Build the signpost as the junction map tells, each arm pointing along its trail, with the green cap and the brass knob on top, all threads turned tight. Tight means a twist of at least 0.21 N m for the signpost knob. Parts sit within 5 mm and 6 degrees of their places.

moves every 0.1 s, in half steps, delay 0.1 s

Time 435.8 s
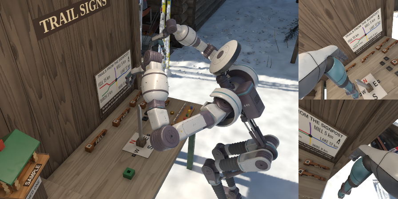C533 R509728776500600500416500555119t521486652i530630654m506630655e620739793 L479714615500600499583499445119t521514652i530370654m506370654e511727510

hold
R507508504
R520522511
R538540521
R553556528
R562568535
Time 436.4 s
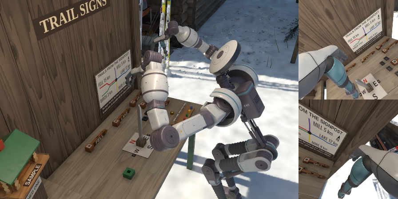C533 R516735780500600500416500555119t521486652i530630654m506630655e630744795 L479714615500600499583499445119t521514652i530370654m506370654e511727509

R563576537
R563580539
R562584541
R562584541
R560584542
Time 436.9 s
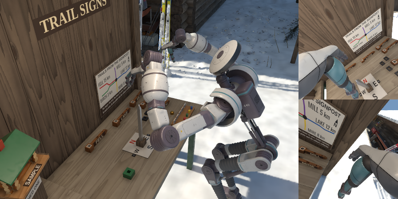C533 R532756790500600500416500555119t521486652i530630654m506630655e654754798 L479714615500600499583499445119t521514652i530370654m506370654e511727509

R558584542
R558584544
R558584542
R561584540
R558584534
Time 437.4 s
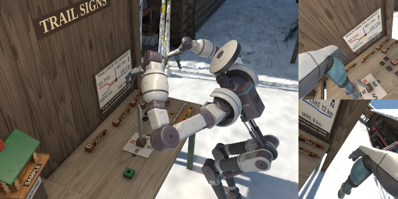C533 R547778801500600500416500555119t521486652i530630654m506630655e679758796 L479714615500600499583499445119t521514652i530370654m506370654e511727509

R551582530
R540570523
R529556519
R518534510
R507516504
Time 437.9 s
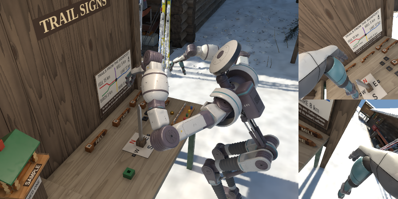C533 R557794807500600500416500555119t521486652i530630654m506630655e693757792 L479714615500600499583499445119t521514652i530370654m506370654e511727509

hold
hold
hold
R500494500 L500494500
R500484500e500490498 L502484500e492496506
R500472500e500484498 L502474498e490490510
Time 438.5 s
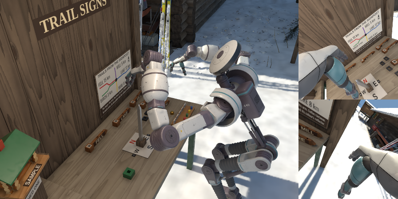C533 R557792807500600500416500555119t521486652i530630654m506630655e693757792 L479712616500600499583500445119t521514652i530370654m506370654e511727510

R500464500502500502500e501476496 L502466498e492480508
R500462500e498474498 L500460498500500500500e494474509
R500448500e496472499 L500448500e487470513
R500450500e494474499 L500452500e488472516
R500454500e494472499 L500454500e489470514
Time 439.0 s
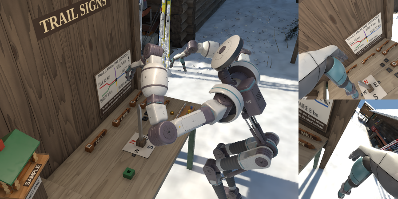C533 R557781807499600500416499555119t521486652i530630654m506630655e693750791 L479702615500600500583500445119t521514652i530370654m506370654e508720513

R498460502e497468497 L500460500e494470509
R500458500e497464497 L500458500e496466507
R500450500e498462498 L500452500e496462507
R500450500e498462498 L502454500e496462507
R500456500e498462498 L502454500e499462506
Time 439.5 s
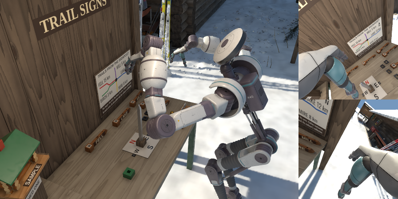C533 R557769807499600500416499555119t521486652i530630654m506630655e692741791 L479690615500600500583500445119t521514652i530370654m506370654e507711516

R500454500e498462498 L500454500e499462506
R500454500e498462498 L500454500e499462506
R500456500e500460498 L500458500e500464502
R500458500e500462498 L500458500502500502500e499466504
R500456500e499464496 L500458500e499466504
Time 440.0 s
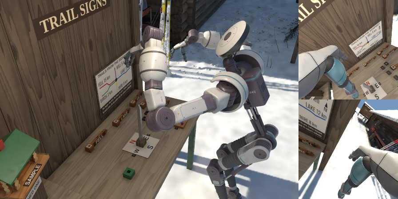C533 R557758807499600500416499555119t521486652i530630654m506630655e691731790 L479678615500600500583500445119t521514652i530370654m506370654e506702517

R500454500e499460496 L502454498e501460504
R500452500e501454496 L502452498e503454503
R500454500502500502500e501456496 L500454498e504456501
R500458500e501462496 L500458500e503462503
R500460500e499466496 L500462500e503464503
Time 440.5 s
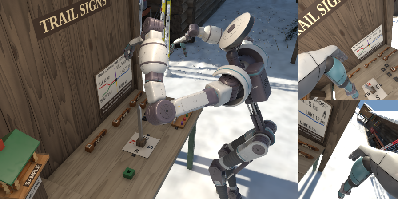C533 R557746807498600501416498555119t521486652i530630654m506630655e692720789 L480667615499600500583501445119t521514652i530370654m506370654e507691518

R500462500e499464496 L502462500e504464501
R500462500e499462494 L502464500e506464501
R500458500e499458494 L502460498e508460500
R500456500e500454492 L500458498e511458498
R502458498e500454492 L500458498e511456498
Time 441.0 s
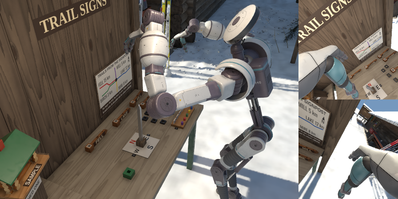C533 R557735807498600501416498555119t521486652i530630654m506630655e691710788 L480656615499600500583501445119t521514652i530370654m506370654e508681518

R500460498e500456490 L500458500e510458500
R500464500e498458489 L498462502e512460501
R500470500e499458487 L497468503e515464499
R500482502498500498500e499464485 L495480503498500500500e517468498
Re498478489 L495490503e510484502
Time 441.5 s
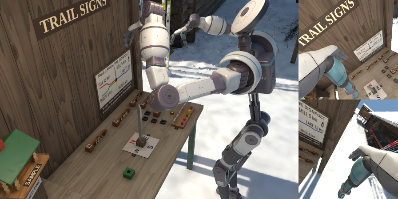C533 R557727807499600500416499555119t521486652i530630654m506630655e691700785 L480647615500600499583500445119t521514652i530370654m506370654e511671518

R500506500498500498500 L493502503498500498500e501500506
R500514498 L495510505e494510509
R498498502 Le494506507
hold
hold
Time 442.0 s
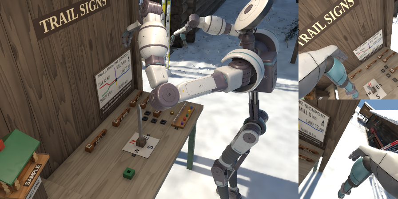C533 R557729807500600500416500555119t521486652i530630654m506630655e691699784 L478649616501600499583499445119t521514652i530370654m506370654e511672520

hold
B500503507
B500511523
B501519539
B501522546
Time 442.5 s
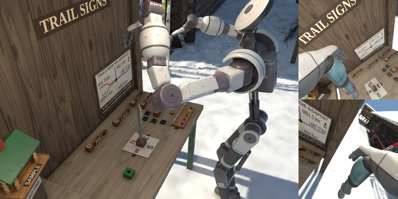C533 R545729800499600499413500550119t521486652i530630654m506630655e680699783 L478648605500600498586499449119t521514652i530370654m506370654e515672509

B501519539
B500511522
hold
hold
hold
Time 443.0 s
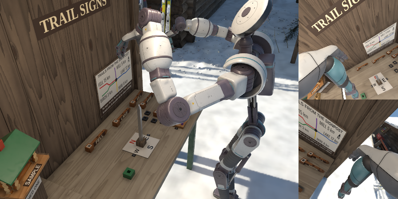C533 R529728785500600500410500544119t521486652i530630654m506630655e665699781 L476648586501600500590499456119t521514652i530370654m506370654e521672495

hold
L492504488
hold
hold
hold
